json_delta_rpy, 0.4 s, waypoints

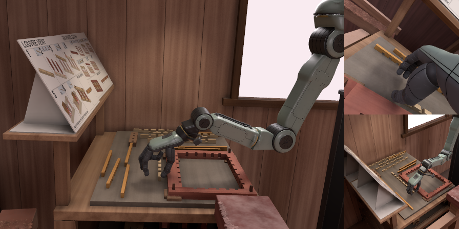R 724 108 63, 17 0 -98, 98 -3 17, 43, tips 19 25 149, 31 86 150, 8 88 150, -13 48 79. Base. Camera 764 1267 592, -8 -96 -26, -100 7 5

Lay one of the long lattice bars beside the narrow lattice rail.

{"arm": {"position": {"x": -0.2, "y": 0.2, "z": -0.2}, "rotation": {"roll": -0.1, "pitch": 0.0, "yaw": 0.0}, "grip": 0.20, "thumb": {"thumb_x": 0.0, "thumb_y": 9.5, "thumb_z": 0.0}, "index": {"index_x": 0.1, "index_y": -10.3, "index_z": 0.1}, "middle": {"middle_x": 0.0, "middle_y": -11.4, "middle_z": 0.0}, "ring": {"ring_x": 0.0, "ring_y": 0.0, "ring_z": -0.8}}, "base": {"forward": 0.1, "left": 0.0, "turn_left": 0.0}}
